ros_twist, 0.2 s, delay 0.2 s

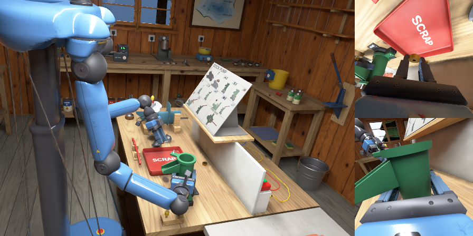R 482 -117 893, 28 96 1, 96 -28 0, 77. L 405 140 915, 45 -31 -84, 56 83 0, 28. Base. Camera 197 -1143 1623, 19 90 -40, 98 -16 11

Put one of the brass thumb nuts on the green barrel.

right_twist: {linear: {x: -0.001, y: -0.002, z: -0.003}, angular: {x: 0.00, y: 0.00, z: 0.00}}
right_gripper: {position: 0.067}
left_twist: {linear: {x: 0.000, y: 0.000, z: 0.000}, angular: {x: 0.00, y: 0.00, z: 0.00}}
left_gripper: {position: 0.000}
cmd_vel: {linear: {x: 0.000, y: 0.000}, angular: {z: 0.00}}
